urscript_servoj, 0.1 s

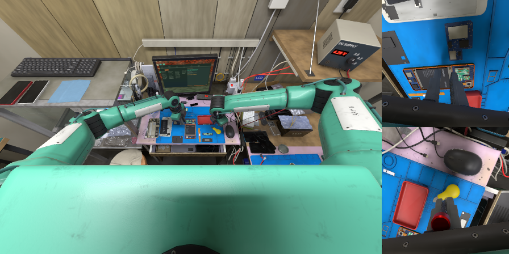R joints 76 33 -110 105 -120 78 -39, 525 -169 107, 13 -21 -97, -87 -50 -1, 6. L joints 53 25 -80 82 71 -70 -54, 567 50 53, -9 -26 -96, 95 -31 0, 16. Torso joints 742. Base. Head 0 60. Camera 123 0 765, 49 0 -87, 0 -100 0
servoj([1.3266, 0.5753, -1.9202, 1.8290, -2.1004, 1.3575, -0.6749]) # right
rq_move(241) # right
servoj([0.9317, 0.4288, -1.3937, 1.4254, 1.2399, -1.2215, -0.9485]) # left
rq_move(218) # left
set_torso([0.742])
set_base([0.000, 0.000, 0.0000])
set_head([-0.0010, 1.0491])

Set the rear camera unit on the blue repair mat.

servoj([1.3674, 0.5677, -2.0111, 1.9266, -2.2010, 1.2480, -1.0130]) # right
rq_move(255) # right
servoj([0.9926, 0.3088, -1.4396, 1.2513, 1.3405, -1.3063, -1.4251]) # left
set_base([0.000, 0.000, -0.0003])
